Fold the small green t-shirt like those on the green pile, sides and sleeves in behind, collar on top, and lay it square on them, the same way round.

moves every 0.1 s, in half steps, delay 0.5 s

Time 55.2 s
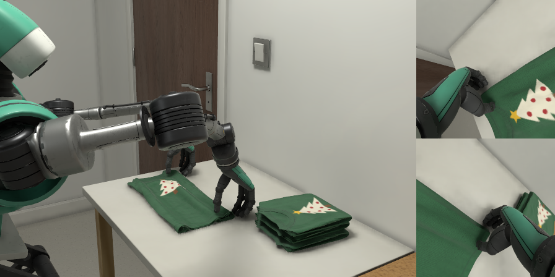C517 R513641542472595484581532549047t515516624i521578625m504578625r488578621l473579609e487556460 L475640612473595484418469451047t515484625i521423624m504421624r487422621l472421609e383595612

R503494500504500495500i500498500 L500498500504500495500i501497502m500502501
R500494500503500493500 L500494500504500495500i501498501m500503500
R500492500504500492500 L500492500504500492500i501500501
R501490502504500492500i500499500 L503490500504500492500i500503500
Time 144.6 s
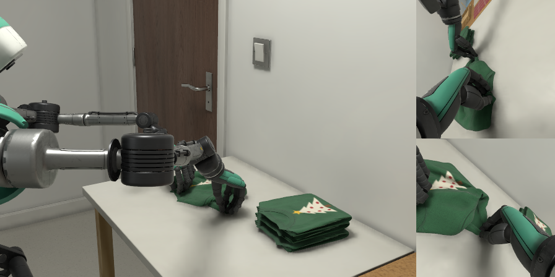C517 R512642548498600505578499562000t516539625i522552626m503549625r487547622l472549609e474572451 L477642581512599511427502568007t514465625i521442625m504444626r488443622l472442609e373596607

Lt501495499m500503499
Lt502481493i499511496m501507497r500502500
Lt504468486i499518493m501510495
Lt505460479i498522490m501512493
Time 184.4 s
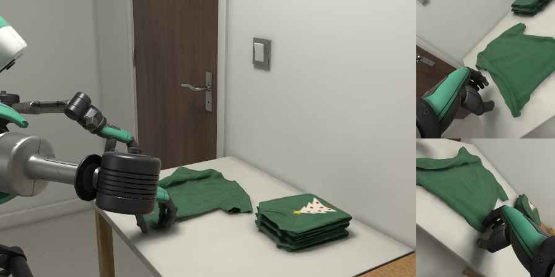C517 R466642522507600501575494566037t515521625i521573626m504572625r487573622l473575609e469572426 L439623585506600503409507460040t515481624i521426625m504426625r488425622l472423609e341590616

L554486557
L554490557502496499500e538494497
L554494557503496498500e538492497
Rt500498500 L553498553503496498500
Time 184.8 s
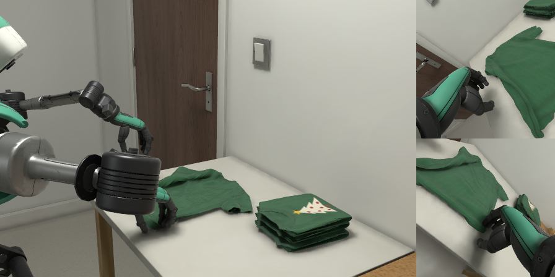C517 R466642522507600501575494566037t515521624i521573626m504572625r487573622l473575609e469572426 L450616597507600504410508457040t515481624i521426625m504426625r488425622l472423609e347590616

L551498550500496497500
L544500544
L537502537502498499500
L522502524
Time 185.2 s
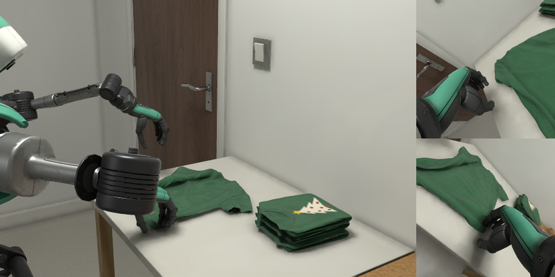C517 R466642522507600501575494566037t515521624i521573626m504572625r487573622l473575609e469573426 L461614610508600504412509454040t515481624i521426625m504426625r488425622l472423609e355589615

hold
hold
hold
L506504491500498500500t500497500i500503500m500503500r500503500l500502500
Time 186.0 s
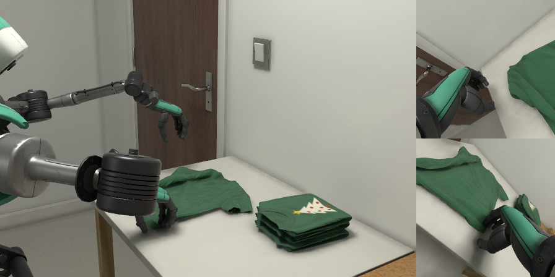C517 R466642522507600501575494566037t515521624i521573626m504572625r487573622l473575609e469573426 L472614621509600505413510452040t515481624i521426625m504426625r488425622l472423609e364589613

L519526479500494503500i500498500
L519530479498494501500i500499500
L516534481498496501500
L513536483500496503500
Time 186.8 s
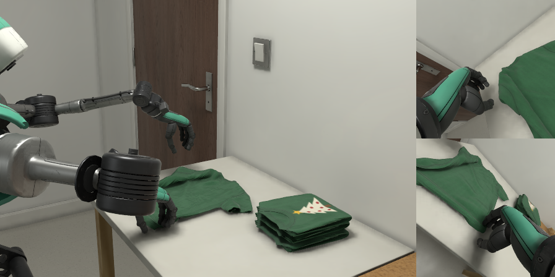C517 R466642522507600501575494566037t515521625i521573626m504572625r487573622l473575609e469573426 L479623613506600504416507447034t515477624i521429625m504428625r488428622l472426609e372593609

Rt500499500 L500528500
L500524500
L500522500
L502520499
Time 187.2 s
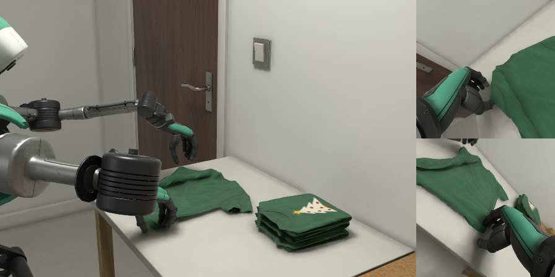C517 R466642522507600501575494566037t515521625i521573626m504572625r487573622l473575609e469572426 L481630610504600503418505444034t515478624i521429625m504428625r488428622l472426609e374594607

L500520500
L500522500
L500520500
L502512499
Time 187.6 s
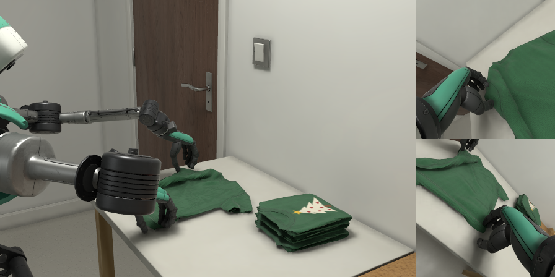C517 R466642522507600501575494566037t515521624i521573626m504572625r487573622l473575609e469573426 L481637610503600502418504443034t515478624i521429625m504428625r488428622l472426609e374597606

Rt501499500 L500506500t500500501
hold
hold
Lt501501501
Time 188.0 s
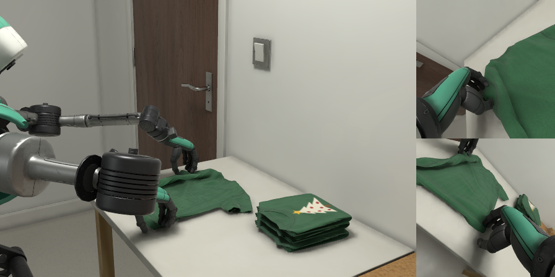C517 R466642522507600501575494566037t515521624i521573626m504572625r487573622l473575609e469573426 L481641610503600502418504443034t515478624i521429625m504428625r488428622l472426609e374598605

Rt500498500
Lt501500500r500501500
Lt501494500i500504500m500505500r500505500l500505500
hold
Li500504500m500505500r500505500l500505500
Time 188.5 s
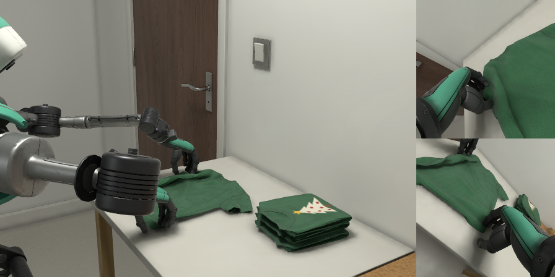C517 R466642522507600501575494566036t515522624i521573626m504572625r487573622l473575609e469573426 L481641610504600502418504443033t514477625i521429625m504428625r488428622l472426609e374598605

Lt500495500i500504500m500505500r500505500l500505500
Rt500498501 Lt500495500i500504500m500505500r500505500l500505500
Lt500495500i500504500m500505500r500505500l500506500
Lt500494500i500504500m500505500r500505500l500506500
Lt501494500i500504500m500505500r500505500l500506500
Lt501494500i500504500m500506500r500505500l500506500
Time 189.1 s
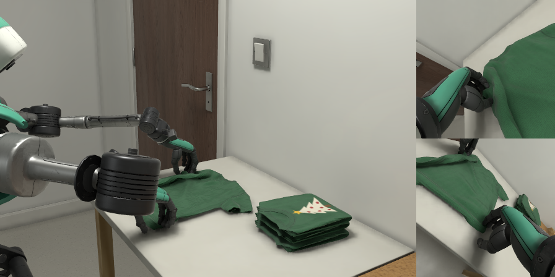C517 R466642522507600501575494566036t515521624i521573626m504572625r487573622l473575609e469573426 L481641610504600502418504443023t515472625i521434625m504434625r488434622l472432609e374598605

Lt501494499i500505500m500506499r500505500l500506500
Lt500493499i500505500m500506499r500505500l501506500
Li500505500m500506499r500505500l501506500
Lt500499500i500506500m500506500r500505500l501506500
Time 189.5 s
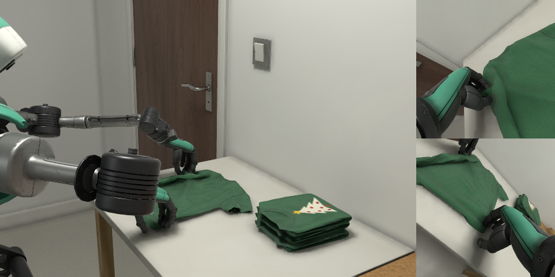C517 R466642522507600501575494566036t515522624i521573626m504572625r487573622l473575609e469573426 L481641610504600502418504443014t514467625i521438625m504439626r488440622l472439609e374598605

Li500507499m500506499r500506500
Li500508499m500507499
Li500508498
Lt500495499i500505499m501503499
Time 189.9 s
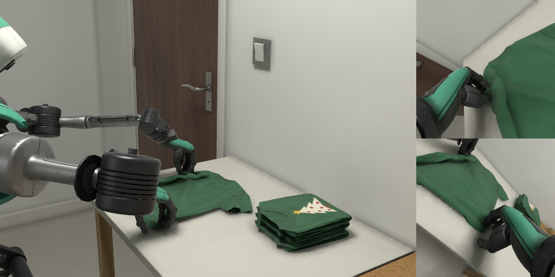C517 R466642522507600501575494566036t515522624i521573626m504572625r487573622l473575609e469573426 L481641610504600502418504443004t515463625i521443626m504445626r488446622l472446610e374598605

Rt500497500 Lt502480493i499510496m501506496
Lt504467486i498516492m501510494
Lt505460480i497521490m501512493
hold
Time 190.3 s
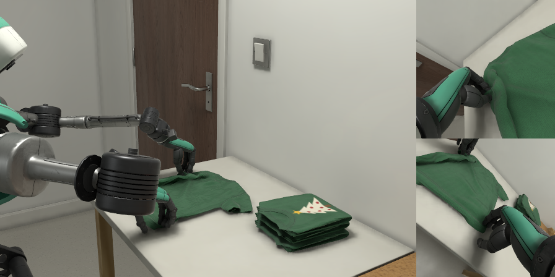C517 R466642522507600501575494566036t515521624i521573626m504572625r487573622l473575609e469573426 L481641610504600502418505443002t515466625i522447626m503449627r488453622l473451610e374598605

Li494519491
Li496521490
hold
hold
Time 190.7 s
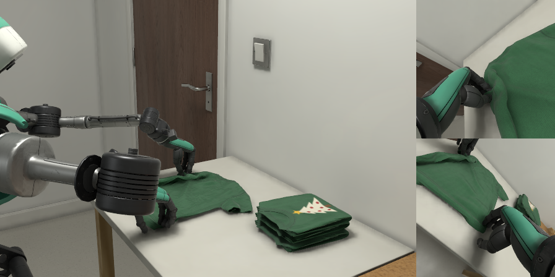C517 R466642522507600501575494566037t515521624i521573626m504572625r487573622l473575609e469573426 L481641610504600502418504443000t515463625i524448626m502449626r488453622l473451610e374598605

hold
hold
hold
Rt500498501
hold
hold
Rt500497501
hold
hold
Rt500497500
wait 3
L496500505
L495494506
L493488510
L492482513502500499500
L488480518
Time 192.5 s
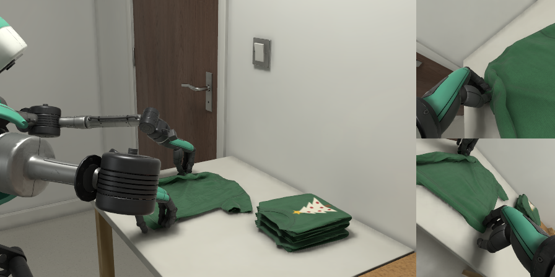C517 R466642522507600501575494566037t515521625i521573626m504572625r487573622l473575609e469573426 L481641610504600502418505443000t514463625i522448626m502449626r488453622l473451610e374598605

Rt500498500 L486482522
L483486525
L481488528502500499500
L479492532
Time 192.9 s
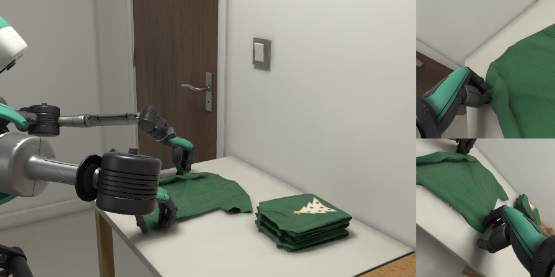C517 R466642522507600501575494566037t515521625i521573626m504572625r487573622l473575609e469573426 L480639612504600503418505443000t514463625i522448626m502449626r488453622l473451610e373598606

L477496534e475490513
L479500532e475490513
L479502532
L481504528
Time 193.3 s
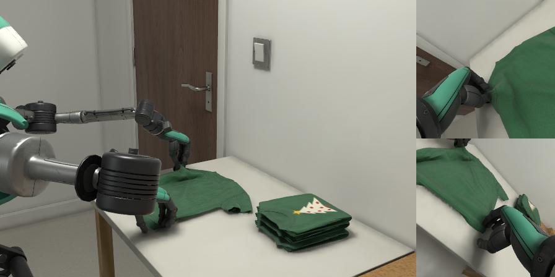C517 R466642522507600501575494566037t515521624i521573626m504572625r487573622l473575609e469573426 L476635617504600504418506443000t514463625i522448626m502449626r488453622l473451610e369596609

L483504525502500499500
Rt500499501 L491502514
hold
L500500500
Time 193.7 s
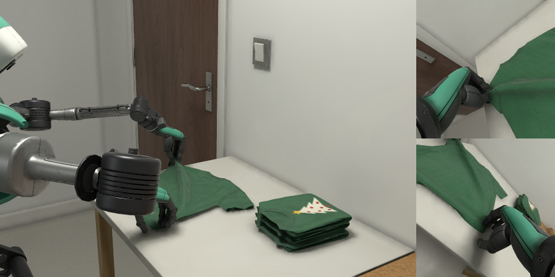C517 R466642522507600501575494566037t515521624i521573626m504572625r487573622l473575609e469573426 L471635625505600504418506443000t514463625i522448626m502449626r488453622l473451610e364595611

hold
hold
Rt500498500
hold
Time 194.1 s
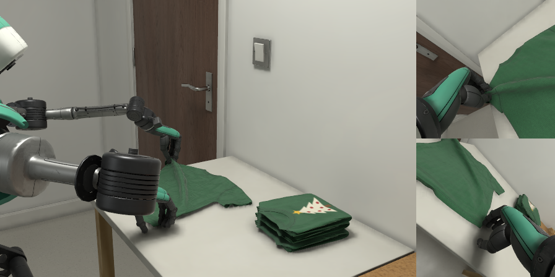C517 R466642522507600501575494566037t515521625i521573626m504572625r487573622l473575609e469573426 L469635627505600504418507443000t514463625i522448626m502449626r488453622l473451610e361595612

R499498498m500501500r500501500l500501500
R502488499t500497500
R506476498t500498500
R509470499t500500499
R511466502503500500500t500501500
R515464504t500501500
R518464504t500501500e497480492 L500500503
R522462506500498500500 L496502508
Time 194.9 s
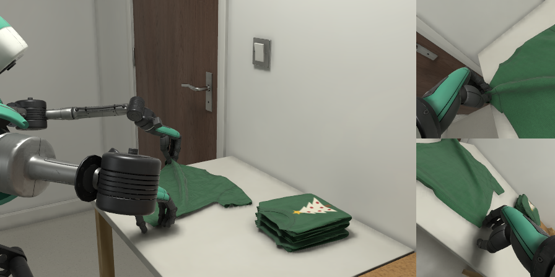C517 R466640522507600501575494566040t515519625i521573626m504573626r487574622l473576609e469572425 L469636628505600504418507443000t514463625i522448626m502449626r488453622l473451610e361595612

R526462508502498499500 L492502513
R533464511 L490502517
R539466513 L491500519
R542470517500498500500 L490502520
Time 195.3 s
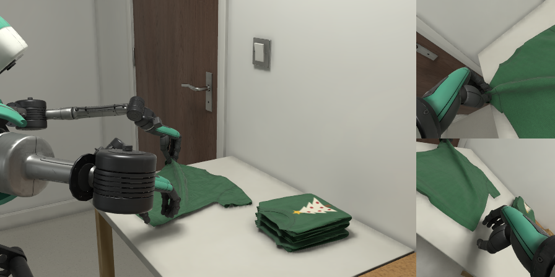C517 R469633522506600502575494566039t515520625i521573626m504573626r487574622l473576609e468569423 L469636628505600504418507443000t514463625i522448626m502449626r488453622l473451610e361595612

R547472520503498500500 L489502523
R552474524 L488502524
R558476525e507488520 L488500524
R559480527502498499500e507486527 L489502523
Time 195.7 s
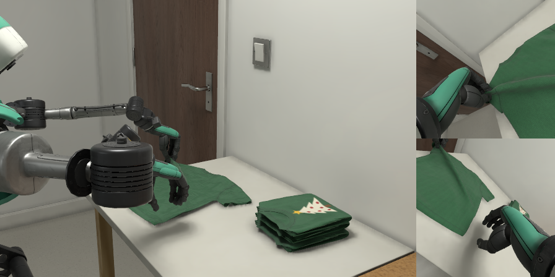C517 R476625525507600503574493566038t515520624i521573626m504573626r487574622l473576609e468566423 L467636631505600504418507443000t514463625i522448626m502449626r488453622l473451610e360595612

R560484528e508488524 L491502521
R563488529 L490500520
R563492529502500499500 L490502517
R561492530 L493500515
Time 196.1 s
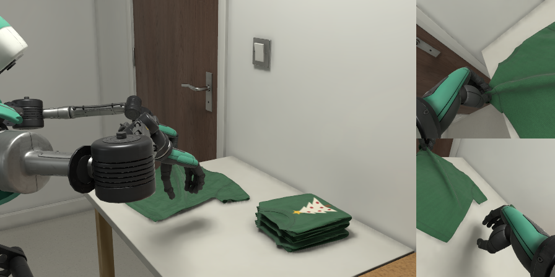C517 R486620529506600504574493567038t515520624i521573626m504573626r487574622l473576609e469564426 L465636635505600504418507443000t514463625i522448626m502449626r488453622l473451610e357595613

R558494529 L494500509
R557498528502500499500 L496500505
R553500526
R546500523e504498529
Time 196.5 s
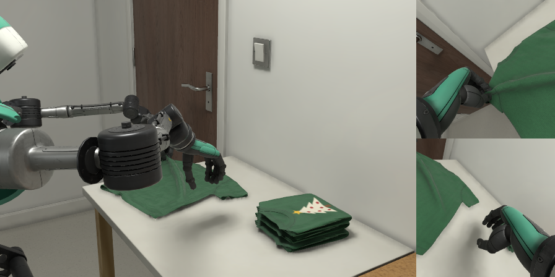C517 R499617535506600505573492568038t515520624i521573626m504573626r487574622l473576609e471563432 L463637640505600504418507443000t514463625i522448626m502449626r488453622l473451610e356594614

R533500515502500499500e502498520
R515498507e501498509
hold
hold
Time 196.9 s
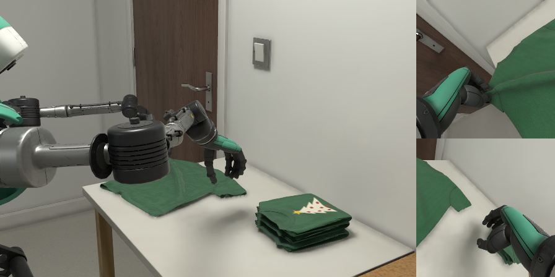C517 R512616542506600505573492568038t515520624i521573626m504573626r487574622l473576609e472563440 L462637642505600504418507443000t514463625i522448626m502449626r488453622l473451610e355594614

hold
hold
R500500500
R500500503 Lt505463482
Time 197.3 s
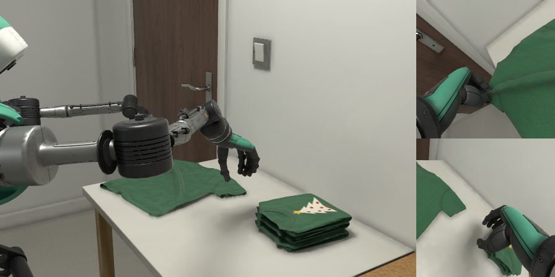C517 R518616545507600506573491568038t515520624i521573626m504573626r487574622l473576609e473563443 L462637642505600504418507443000t514463625i522448626m502449626r488453622l473451610e355594614

R499502513500502500500 Lt504475489i498511495m502504497r499494501l499495500
R499504526500504500500 Lt502498497i499493499m501490499r499484501l498482501
R496506535500506500500 Lt501515499i499483500m501481499r499477500l499475500
R495508538498506501500 Lt501520500i499480499m501484499r500483500l500483500
R495510541498508501500 Lt500519501i499483499m501486500r501492499l501493499
R497512544500510500500 Lt500508501i500493500m501494500r501494499l501495499
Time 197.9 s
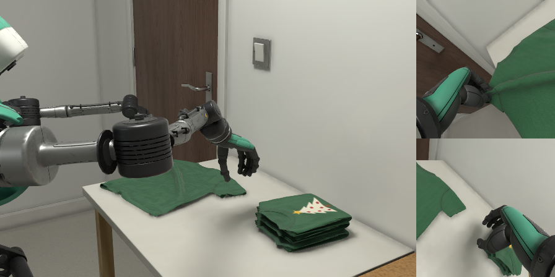C517 R518617546507600506573491567038t515520624i521573626m504573626r487574622l473576609e473563444 L462637642505600504418507443000t514462625i522447626m502448626r487452622l473451610e355594614

R497514544500510500500 Lt500501500i500499500
R497516544498510501500 L500498500
R496518542498510501500 L497488500
R498518541499510498500e490502554 L496478498500502500500
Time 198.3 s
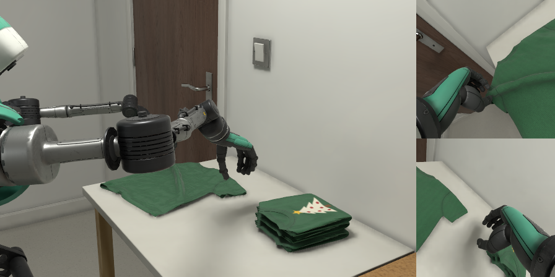C517 R517618552506600505576492565038t515520624i521573626m504573626r487574622l473576609e473564453 L462637642505600504418507443031t515476624i521430626m504431625r487431622l472428610e355594614

R497520537499510498500 L496468498500506500500
R497522534498512501500 L493464497500506500500
R497528530498512501500 L489466495500506500500
R498526528499512498500 L490464493500506500500
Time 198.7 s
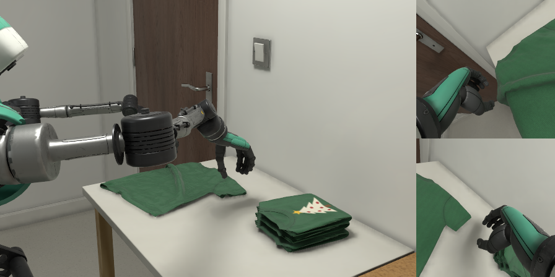C517 R517622562506600504581493559038t515520624i521573626m504573626r487574622l473576609e473565464 L462637642505600504418507443038t515480624i521426625m504426625r487426621l472424609e355594614

R498528521497510500500 L485462489500508500500
R498526518498510501500 L482462486500508500500
R499526513500510500500 L480464482500508500500
R500526510500510500500 L479468481498508501500
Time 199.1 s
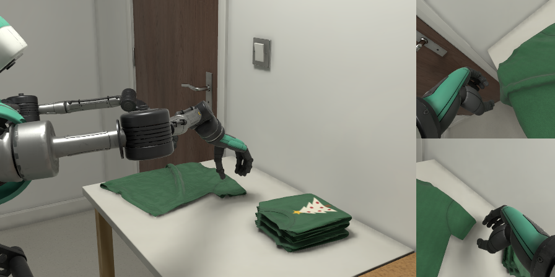C517 R516626570505600502585495552038t515520624i521573626m504573626r487574622l473576609e470567475 L461630641505600504416507446038t515480624i521426625m504426625r487426621l472424609e354591615

R500524507500508500500 L475472479498508501500
R499524506498508501500 L472474476500508500500e470484507
R498520501497506500500 L471480474500506500500e469484505
R498518501499504498500 L472482476498506501500
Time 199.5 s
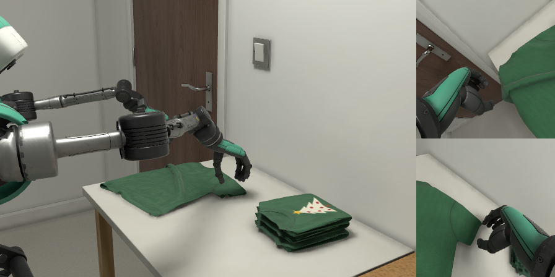C517 R516633574505600500589495545038t515520624i521573626m504573626r487574622l473576609e467571482 L458622638506600504414507450038t515480624i521426625m504426625r487426621l472424609e350589616

R502514499500504500500 L474486474498506501500
R500516500 L474490474500506500500
R500514500 L478494476500506500500
R500512500 L482496481
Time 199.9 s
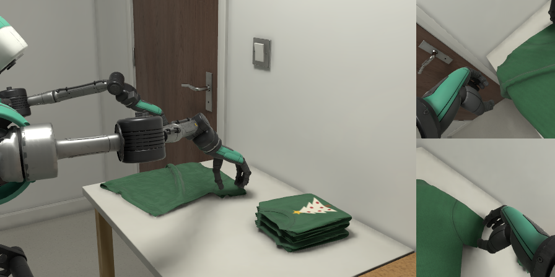C517 R516639576505600498592496539038t515520624i521573626m504573626r487574622l473576609e465574486 L452616633506600504411507456038t515480624i521426625m504426625r487426621l472424609e344586617

L489496488
hold
L500500500500502500500
L500500500
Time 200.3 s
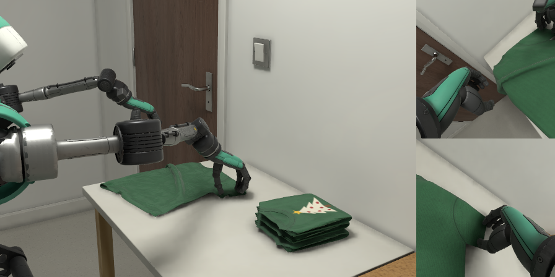C517 R516642576504600498593496537038t515520624i521573626m504573626r487574622l473576609e464576487 L446614628506600504409507460038t515480624i521426625m504426625r487426621l472424609e338585617

hold
Rt500502500i500496500m500497500r500497500l500497500
R500504500t500504500i500494500m500495500r500495500l500495500
Ri500494500m500495500r500495500l500495500
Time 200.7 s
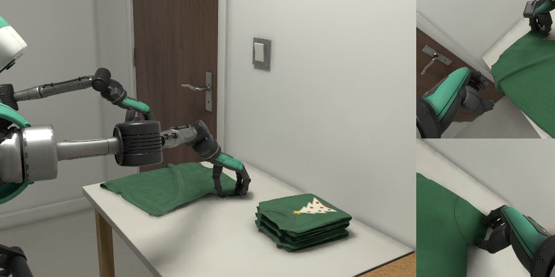C517 R516642576505600498593496537038t515520624i521573626m504573625r487574622l473576609e464576488 L445614626506600503408507461038t515480624i521426625m504426625r487426621l472424609e336584617

Rt500504500i500494500m500495500r500495500l500495500
Rt500504500i500494500m500495500r500495500l500495500
Rt500504500i500494500m500495500r500495500l500495500
Rt500504500i500493500m500495500r500495500l500495500
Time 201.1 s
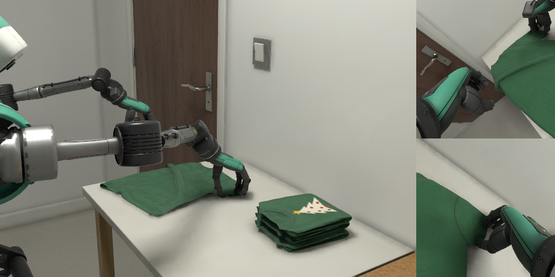C517 R516642576504600498593496537034t515522624i521570626m504571625r487571622l473573609e464576488 L445614626506600503408507461038t515480624i521426625m504426625r487426621l472424609e336584617

Rt501504500i500493500m500495500r500495500l500495500
Rt501504500i500493499m500495500r500495500l500495500
Rt500505500i500493499m500495500r500495500l500495500
Rt500505500i500493499m500495500r500495500l500495500
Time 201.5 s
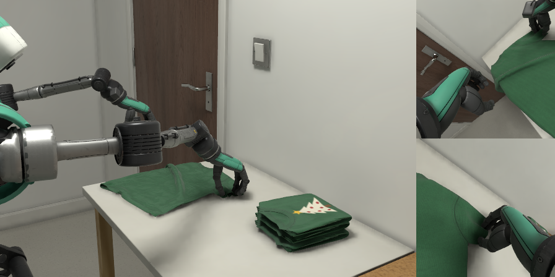C517 R516643576504600498593496537023t514526624i521562626m504564625r487565622l472567609e464576488 L445614626506600503408507461038t515480624i521426625m504426625r487426621l472424609e336584617

Rt500505500m500495500r500495500l500495500
Rt500505500i500495499m500495500r500495500l500495500
Rt500505500i500496499m500495500r500495500l500495500
Rt500506500m500495500r500494500l500495500
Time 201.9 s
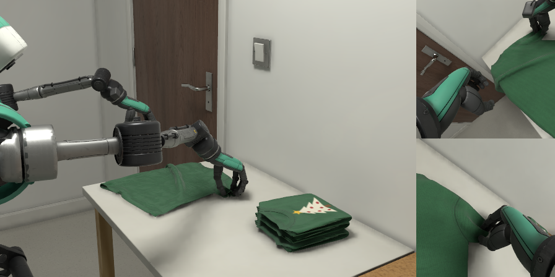C517 R516643576505600498593496537010t515531624i521553625m504557625r487558622l472560609e464576488 L445614626506600503408507461038t515480624i521426625m504426625r487426621l472424609e336584617

Rt500507499m500495499r500494500l500495500
Rt501505499i500499500m500499499
Rt502517494i499492497m500496498
Rt504530487i498485493m500493496l501499500
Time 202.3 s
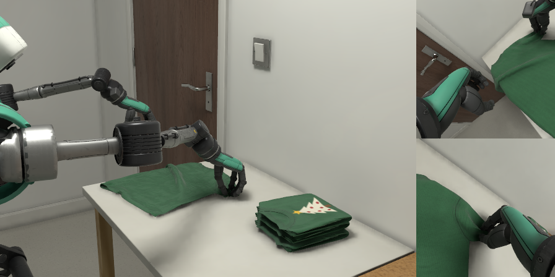C517 R516642576505600498593496537003t515534625i521550625m504552626r487553622l472554609e464576488 L445614626506600503408507461038t515480624i521426625m504426625r487426621l472424609e336584617

Rt505537481i498480490m501490494
Rm501491495
Rt504534482
hold
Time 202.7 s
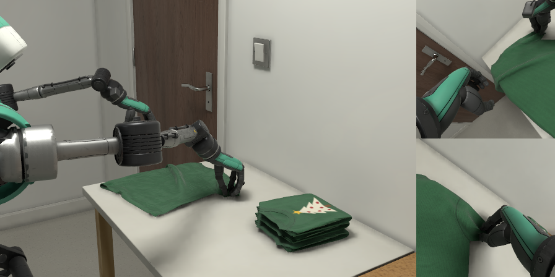C517 R516642576505600498593496537000t515536625i521550626m504549625r487547622l472550609e464576488 L445614626506600503408507461038t515480624i521426625m504426625r487426621l472424609e336584617

hold
hold
hold
hold
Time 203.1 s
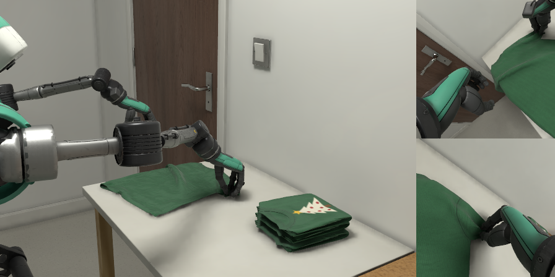C517 R516643576505600498593496537000t515539624i521550626m505549625r487547622l473549609e464576488 L445614626506600503408507461038t515480624i521426625m504426625r487426621l472424609e336584617

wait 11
R503500493 L500498490
R506498488 L499496478
R508496484500502500500 L501494470500502500500
R508494484 L500494466500504500500
R507492483502504499500e509486486 L499494464
R507492483 L499496461500504500500
R509490481500502500500 L500494456
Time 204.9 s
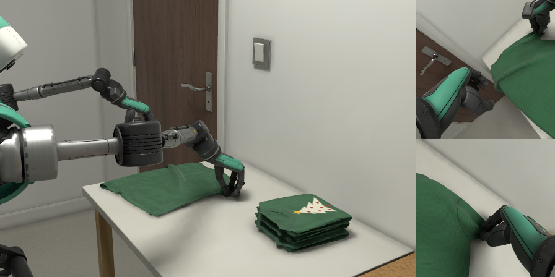C517 R516642575505600498593496537000t514539624i521551626m504549625r487547622l473549609e465576487 L445613624506600503408507461038t515480624i521426625m504426625r487426621l472424609e336584617

R509490479500502500500 L502494452498504501500
R511488477500504500500 L504494448
R511488477500504500500 L505494445500504500500
R510488476500504500500 L505494442500504500500e518500502
